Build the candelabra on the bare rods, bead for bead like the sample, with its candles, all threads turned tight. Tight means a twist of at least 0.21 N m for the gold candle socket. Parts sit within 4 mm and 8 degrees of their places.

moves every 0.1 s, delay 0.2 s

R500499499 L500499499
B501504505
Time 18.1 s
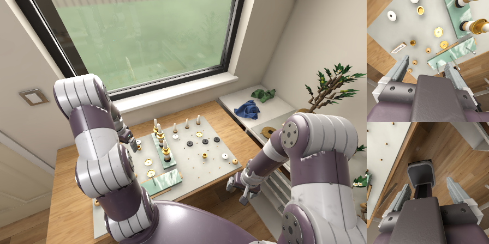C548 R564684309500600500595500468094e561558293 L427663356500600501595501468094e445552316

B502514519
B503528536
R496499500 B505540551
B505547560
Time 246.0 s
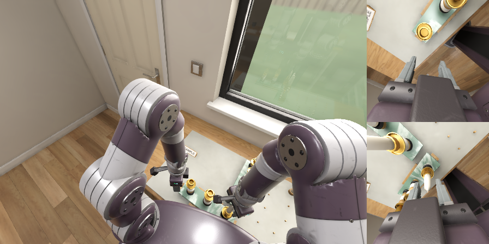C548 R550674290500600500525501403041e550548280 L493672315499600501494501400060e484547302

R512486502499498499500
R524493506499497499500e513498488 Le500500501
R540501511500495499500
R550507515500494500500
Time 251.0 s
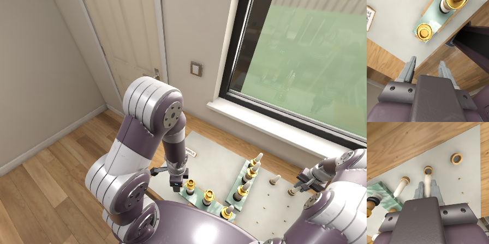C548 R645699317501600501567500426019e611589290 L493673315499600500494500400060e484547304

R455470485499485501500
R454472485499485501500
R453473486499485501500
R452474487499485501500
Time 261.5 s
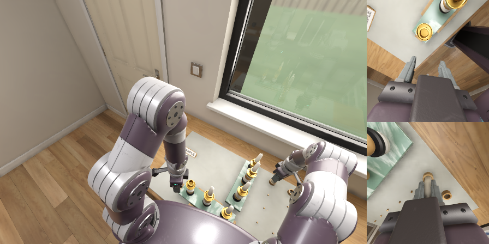C548 R629711334500600500593500536018e602598302 L493674315499600501494501400060e486548305

R493457497500499500500 L480474503500489500500
R485450494 L474467504499486500500
R478449492500499500500 L471465505500484499500
R473451490500498500500 L472467505500485500500
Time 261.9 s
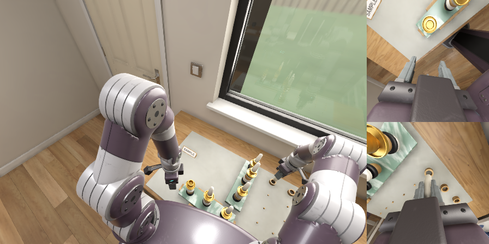C548 R627697333500600500593500537018e600588300 L486665316500600500507500400060e478543299

R468454489499498501500 L479475504500488501500
R464458489499498501500 L486483503500491501500
R461462489 L492492501
R458464488499499501500 L497497500
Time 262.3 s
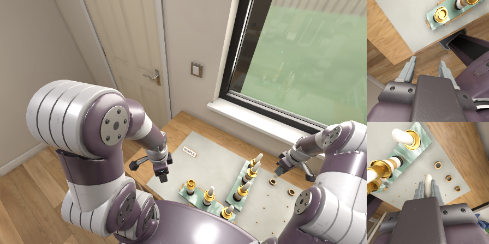C547 R615677329501600501592499539018e591568294 L477652319501600500527500404060e467536285

R455466488499498501500e483482490 Le498505494
R454470488e469472481 Le498505495
R451473488500499500500
R449476489500498501500
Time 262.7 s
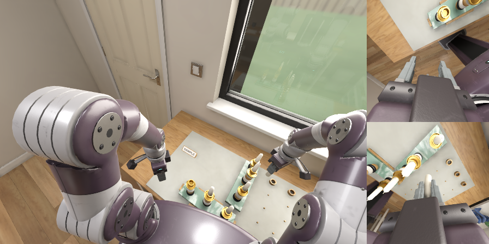C548 R597662325500600500591500541018e577552286 L475651319500600500529500404060e465536281

R448480491
R447485492499498501500
R446489493
R446493494500499501500
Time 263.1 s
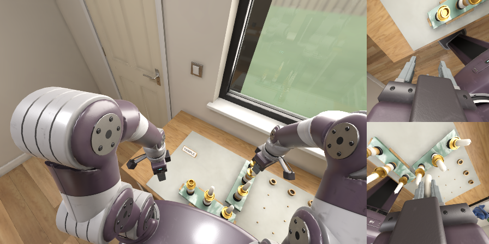C548 R575652321501600500590499543018e564543277 L475651319500600500529500404060e465536281

R445498495500498501500
R445502496
R445507498500499502500
R445511499500498502500
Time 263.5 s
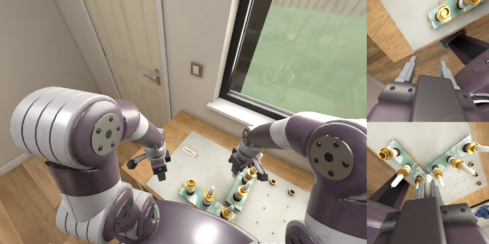C547 R551650319502600500589498545018e553540273 L475651319500600500529500404060e465536281

R446515500
R448519503500498501500
R450524504
R454526504500498502500
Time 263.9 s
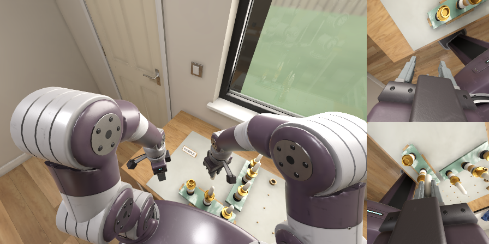C548 R528655319501600500588499547018e543543277 L475651319500600500529500404060e466536281

R465522504
R477516503
R487509501
R493505500
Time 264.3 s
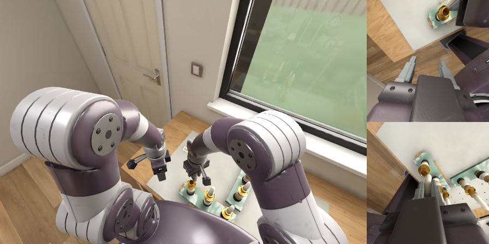C548 R511666320501600499587500549018e531551285 L476651319500600500529500404060e466536281

hold
hold
hold
hold
hold
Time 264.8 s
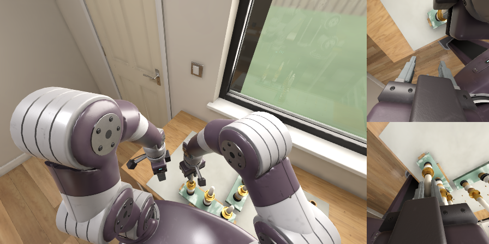C548 R507668321500600500587500549018e528553286 L476651319500600500529500404060e466536281

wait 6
R502500499
L502499499
R501499499
hold
hold
R500500497
R500501495
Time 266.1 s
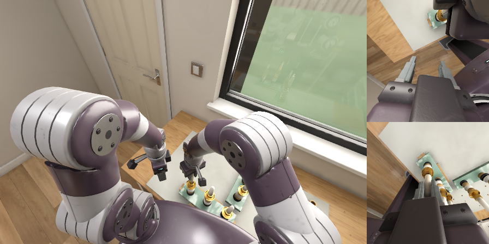C548 R508668321500600500587500549018e528553286 L476651319500600500529500404060e466536281

R501503496
R501505498
R501507499
R500509499
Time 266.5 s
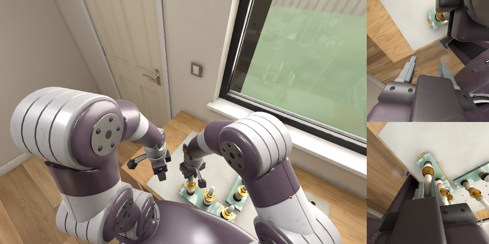C548 R508669320500600500587500549018e528553286 L476651319500600500529500404060e466536281

R500513499
R500516499
R500511499
R500504499500499500500
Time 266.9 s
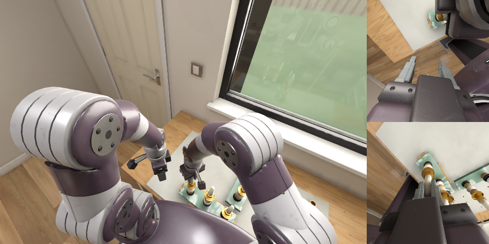C548 R508673320500600500587500549018e526556289 L476651319500600500529500404060e466536281

L500500499
hold
R500500499500500500523
hold
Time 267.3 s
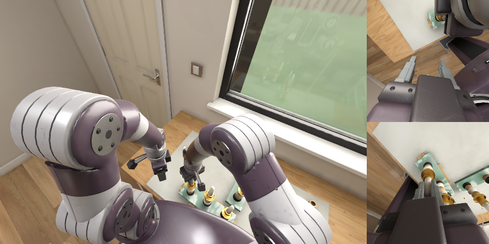C548 R508676319500600500587500550018e525558290 L476651319500600500529500404060e466536281

hold
hold
R501497500 L501499499
R501486500
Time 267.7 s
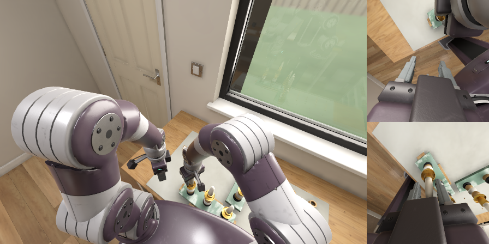C548 R508676319500600500587500550041e525558290 L476651319500600500529500404060e466536281

R501474499
R505464501
R511461505
R524472513
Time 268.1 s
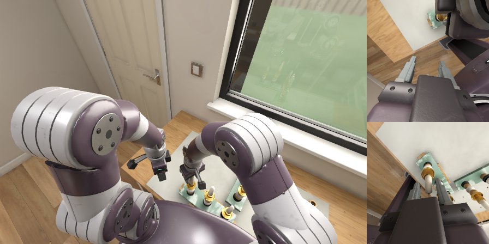C548 R508670320500600500587500550041e527554287 L476651319500600500529500404060e466536281

R537488521
R542503525
R542513525500500500540
R540519523500500499540
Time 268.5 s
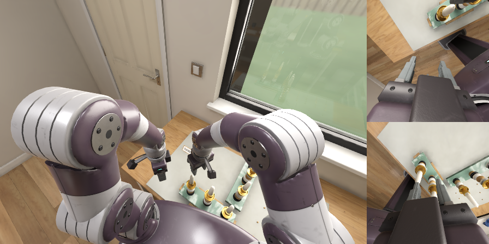C547 R518659326500600500587500550041e536548284 L476651319500600500529500404060e466536281

R537522521501500499536
R530522515
R521518509
R511510504
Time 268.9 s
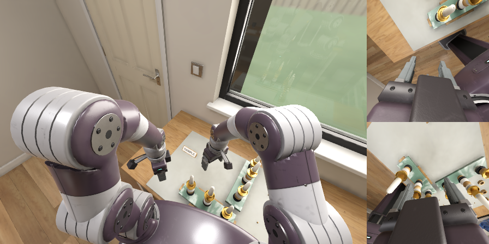C548 R534666336499600500587501550081e543554293 L476651319500600500529500404060e466536281

R504503500
hold
hold
hold
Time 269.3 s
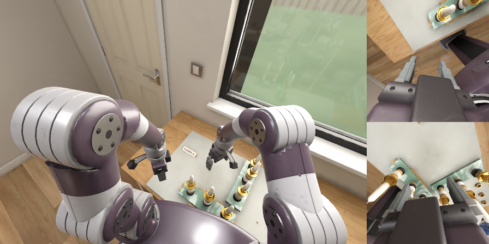C548 R540671338500600500586500550094e546557297 L476651319500600500529500404060e465536281

hold
hold
hold
R500499499
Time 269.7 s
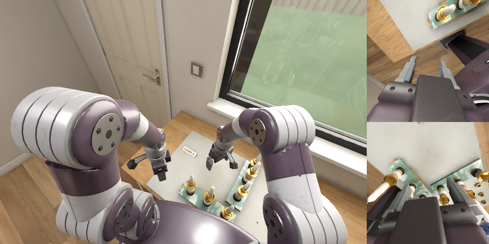C548 R540671338500600500587500550094e546557297 L476651319500600500529500404060e466536281

hold
hold
hold
hold
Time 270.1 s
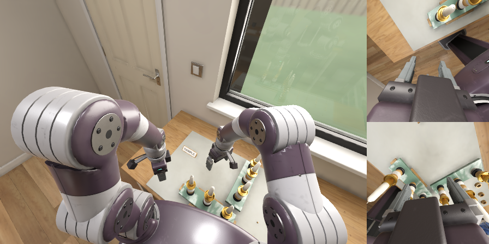C548 R540671338500600500587500550094e546557297 L476651319500600500529500404060e466536281

done
